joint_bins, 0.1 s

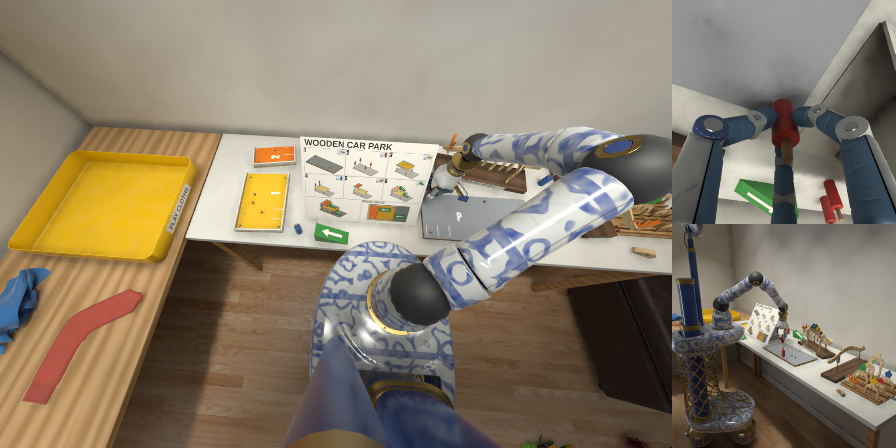R joints 61 53 46 108 -48 41 -75, 469 -172 59, 4 10 -99, 8 99 10, 17, tips 0 -16 145, 14 8 146, -15 8 145. Torso joints 523. Base. Camera -2 155 784, 40 3 -92, 7 -100 0

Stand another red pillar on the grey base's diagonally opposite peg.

127 129 127 128 127 127 128 34 128 128 128 128 128 128 128 128 128 128 128 128 128
